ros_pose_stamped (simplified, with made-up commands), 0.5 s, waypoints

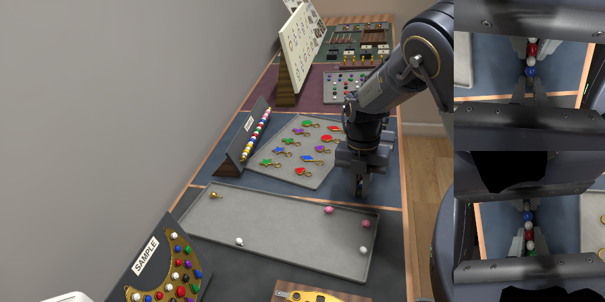R 350 -46 856, -2 55 -83, 100 4 0, 15. L 347 11 854, -1 4 -100, -100 -3 1, 13. Base. Camera 205 719 1440, 49 -69 -53, -85 -50 -14
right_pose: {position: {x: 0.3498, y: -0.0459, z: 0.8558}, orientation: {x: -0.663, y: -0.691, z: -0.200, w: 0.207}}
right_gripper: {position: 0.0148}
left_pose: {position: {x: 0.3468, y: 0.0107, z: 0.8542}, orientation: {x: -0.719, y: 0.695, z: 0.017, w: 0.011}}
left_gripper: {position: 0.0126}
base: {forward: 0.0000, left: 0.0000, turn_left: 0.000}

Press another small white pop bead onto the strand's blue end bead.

right_pose: {position: {x: 0.3493, y: -0.0308, z: 0.8550}, orientation: {x: -0.659, y: -0.689, z: -0.210, w: 0.216}}
right_gripper: {position: 0.0000}
left_pose: {position: {x: 0.3483, y: -0.0061, z: 0.8556}, orientation: {x: -0.717, y: 0.697, z: -0.001, w: 0.000}}
left_gripper: {position: 0.0000}
